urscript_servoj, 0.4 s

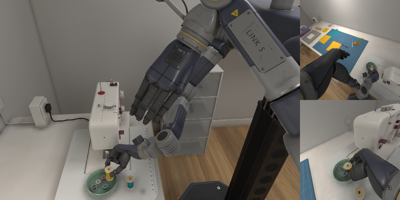R joints -30 48 -53 46 -21 -78 151, 586 150 148, 62 37 -70, 53 -85 2, 11, tips 15 29 124, 15 65 125, 6 45 63, -10 42 56, -22 42 51. L joints 58 100 -48 106 79 -113 103, 459 256 518, 21 -36 -91, -60 -78 17, 96, tips 15 12 123, 21 -106 124, 4 -106 125, -13 -107 122, -28 -104 102. Torso joints 674. Camera 505 656 770, -9 -83 -55, -99 10 1
servoj([-0.5305, 0.8459, -0.9256, 0.8002, -0.3670, -1.3605, 2.6284]) # right
rq_move(227) # right
set_thumb([0.015, 0.029, 0.124]) # right
set_index([0.015, 0.065, 0.125]) # right
set_middle([0.006, 0.045, 0.063]) # right
set_ring([-0.010, 0.042, 0.056]) # right
set_little([-0.022, 0.042, 0.051]) # right
servoj([1.0197, 1.7431, -0.8368, 1.8578, 1.3704, -1.9794, 1.8043]) # left
rq_move(0) # left
set_thumb([0.015, 0.012, 0.123]) # left
set_index([0.021, -0.106, 0.124]) # left
set_middle([0.004, -0.106, 0.125]) # left
set_ring([-0.013, -0.107, 0.122]) # left
set_little([-0.028, -0.104, 0.102]) # left
set_torso([0.674])

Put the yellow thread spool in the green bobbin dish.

servoj([-0.5671, 0.8475, -0.9233, 0.7052, -0.3780, -1.3048, 2.6778]) # right
rq_move(255) # right
set_thumb([0.017, 0.049, 0.118]) # right
set_index([0.018, 0.044, 0.119]) # right
set_ring([-0.011, 0.042, 0.056]) # right
set_little([-0.021, 0.041, 0.051]) # right
